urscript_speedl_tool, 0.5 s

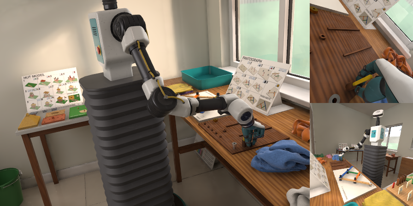R 351 608 1035, 0 100 0, 72 0 70, 9, tips 16 36 124, 24 59 125, 6 59 125, -10 40 63, -21 39 57. Base. Camera 634, -4 34 94, 99 12 0

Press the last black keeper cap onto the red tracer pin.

speedl(in_tool([0.000, -0.001, -0.001, 0.00, 0.00, 0.00]), a=5)
rq_move(255)
set_thumb([-0.001, -0.002, 0.001])
set_index([0.000, 0.000, 0.000])
set_middle([0.000, 0.000, 0.000])
set_ring([0.000, 0.000, -0.009])
set_little([0.000, 0.002, -0.007])
set_base([0.000, 0.000, 0.000])
